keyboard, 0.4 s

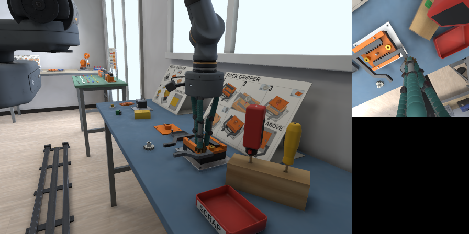R 77 244 577, 1 100 1, 65 0 -76, 16. Base. Camera 1199, 0 29 96, 100 -2 0

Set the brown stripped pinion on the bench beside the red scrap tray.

> a12 f48 s51 x7
